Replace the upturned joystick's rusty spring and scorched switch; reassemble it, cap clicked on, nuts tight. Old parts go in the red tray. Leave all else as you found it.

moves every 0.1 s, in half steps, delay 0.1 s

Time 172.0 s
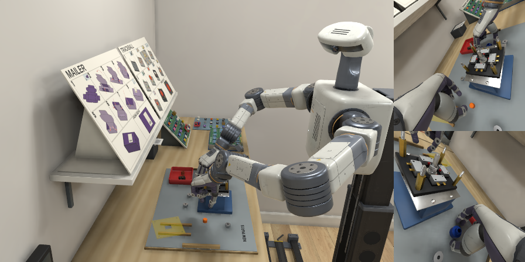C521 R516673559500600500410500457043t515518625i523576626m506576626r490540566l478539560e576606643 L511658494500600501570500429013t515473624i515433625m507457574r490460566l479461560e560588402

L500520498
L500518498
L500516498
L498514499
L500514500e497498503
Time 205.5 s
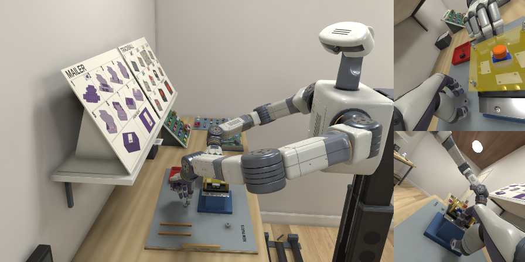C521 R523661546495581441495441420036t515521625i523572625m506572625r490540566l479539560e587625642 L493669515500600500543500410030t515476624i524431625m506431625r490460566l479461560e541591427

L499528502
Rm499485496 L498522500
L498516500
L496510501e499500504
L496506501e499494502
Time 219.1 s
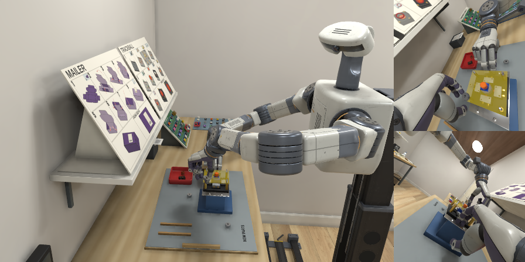C521 R523661546495581441495441420036t515521625i523572625m506573625r490540566l479539560e587625641 L508645511500600500565500424025t515473624i524433626m506433625r490460566l479461559e547574417

L529502493
L535502516
L541504531i500504499
L552502537i501508498
L537502534i500513497e485496522
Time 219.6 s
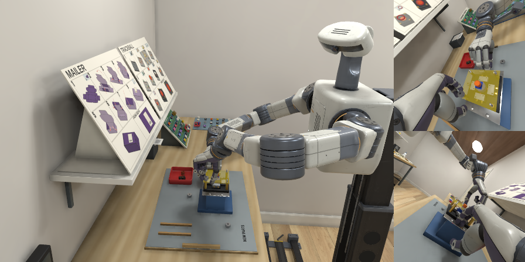C521 R523661546495581441495441420036t515521625i523572625m507572625r490540566l479539560e587625642 L513645512499600500566501425031t515473624i523423627m506432626r490460566l479461559e549575415

L508504541i500509498m501510497
Rm499485496 L472502536i500501500m500512497
L455504526i500498501m500503499
L454504507i500497501
L462500489m500498501
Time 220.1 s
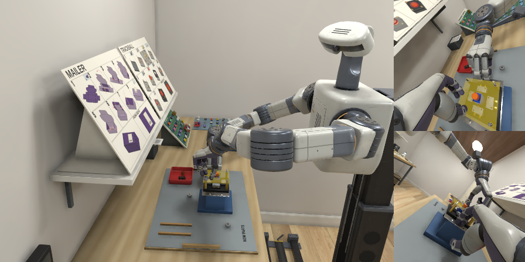C521 R523661546495581441495441420037t515521625i523572625m507573625r490540566l479539560e587625641 L512646520500600500566500425024t515473624i524435625m506435625r490460566l479461559e544575423

L464500478
L455502476t494497499
Rm500485496 L462502470t489494499
L486502458t489487498e521492468
L519504458t497494499
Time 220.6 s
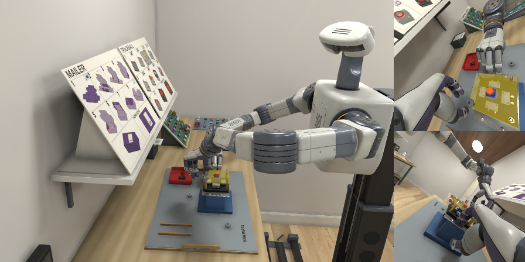C521 R523661546495581441495441420036t515521625i523572625m507572625r490540566l479539560e587625641 L504645514500600500566500425027t514475625i524433625m506433625r490460566l479461559e545575421

Rm499485497 L536500471t501499500
L539500492t502501500
L532502515t502501500
L539504532
L552504537i501507499
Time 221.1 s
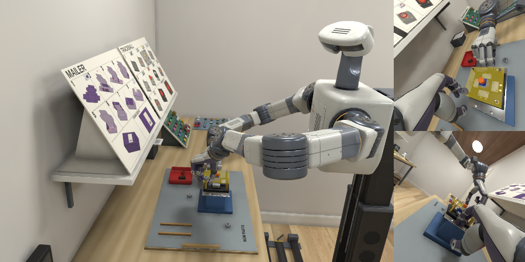C521 R523661545495581441495441420036t515521625i523572625m507572624r490540566l479539560e587625641 L511645510499600500567501426029t514473624i522425626m506433625r490460566l479461559e549575414

L537504534i501513498
Rm499485497 L510506541i500510498m501510497
L474504535i500501500m500512497
L453502528i500498501m500504499e480492536
Rm499485497 L455502509m500499500
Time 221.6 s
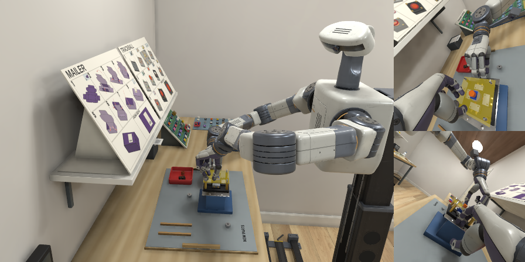C521 R523661546495581441495441420037t515521625i523572625m506573625r490540566l479539560e587625641 L514645519500600500566500425023t515473624i524436625m506435625r490460566l479461559e545576421

L463500491i500498500
L464500478
Rm500484496 L455502476t494497500
L461504468t489495499
L482504453t488488498
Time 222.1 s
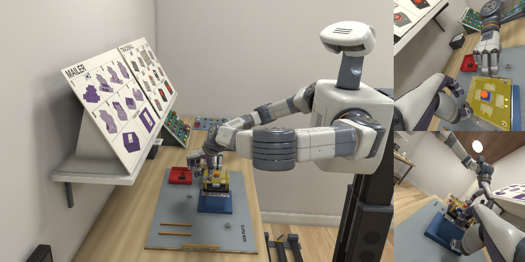C521 R523661546495581441495441419037t515521625i523572625m505573626r490540566l479539560e587625641 L506645517500600500566500425036t522484626i524433625m506433625r490460566l479461559e544575422

L516504455t495491498
L535500469t500499500
L539500492t502501500e511494487
L533502517t502501501
L539504532
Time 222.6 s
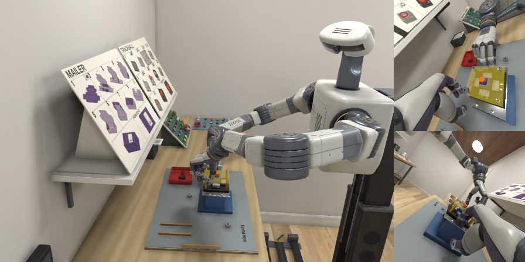C521 R523661546495581441495441420036t515521625i523572625m506572625r490540566l479539560e587625641 L511645509499600500567501425027t514473624i522429626m506433625r490460566l479461559e550575414

L552504537i501506499
L538504536i501513498
L513504544i500512498m501508499
L477504539i500503500m501512498
L455502528i500498501
